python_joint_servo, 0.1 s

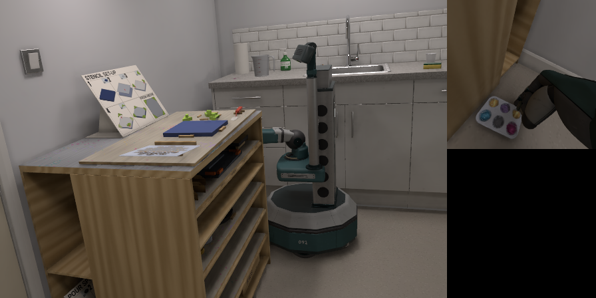R joints -23 74 108 -43 32, 501 224 116, -1 34 -94, 100 -2 -2, 0, tips 21 44 80, 17 46 124, 6 44 75. Torso joints 126. Base. Camera -269 2196 1227, 32 -91 -28, -95 -30 -9
arm.servo_j([-0.409, 1.298, 1.890, -0.754, 0.554])
arm.gripper.move(0.000)
arm.move_thumb(0.021, 0.044, 0.080)
arm.move_index(0.017, 0.046, 0.124)
arm.move_middle(0.006, 0.044, 0.075)
torso.move(0.126)
base.move(0.000, 0.000, 0.000)

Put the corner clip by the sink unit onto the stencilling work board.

arm.servo_j([-0.408, 1.298, 1.889, -0.754, 0.556])
arm.move_thumb(0.021, 0.043, 0.090)
arm.move_index(0.016, 0.056, 0.127)
arm.move_middle(0.006, 0.044, 0.074)
